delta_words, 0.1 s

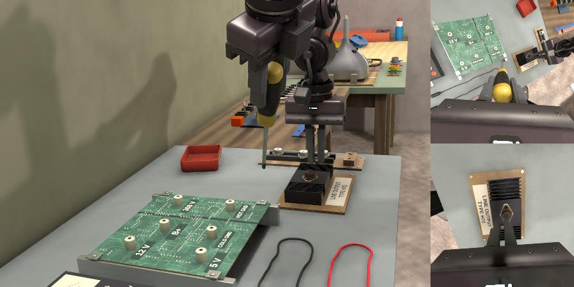R 179 325 898, 0 100 0, -93 0 37, 8. L 60 123 612, -3 86 50, 72 -33 61, 30. Base. Camera 397, -2 30 95, 100 8 0

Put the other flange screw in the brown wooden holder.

R right 38 away 44 tipaway 0 close 2 L right 1 up 1 away 1 close 30 B500500500
